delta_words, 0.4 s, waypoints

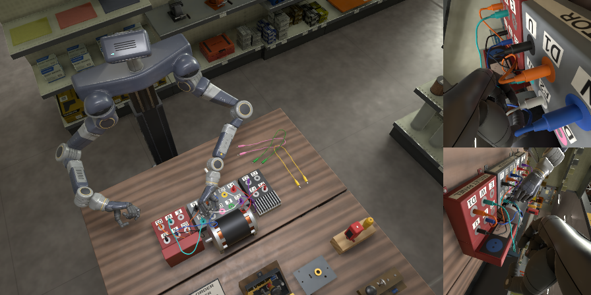R -465 1394 515, 48 51 -71, 83 0 56, 14, tips 17 26 106, 17 68 108, 7 44 74, -10 40 66, -21 39 59. L -122 1494 587, 42 50 -76, 87 0 49, 4, tips 18 -33 105, 18 -60 107, 6 -44 68, -10 -40 62, -21 -39 57. Base. Camera 1587, -5 84 54, 100 5 0

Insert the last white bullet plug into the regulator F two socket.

R near 1 tipaway 0 open 1i500500499m500500499r500500499l500500499 L left 46 up 100 away 84 tipaway 0 open 11t500508502i499493501m500501506r500500504l500500503 B500500500
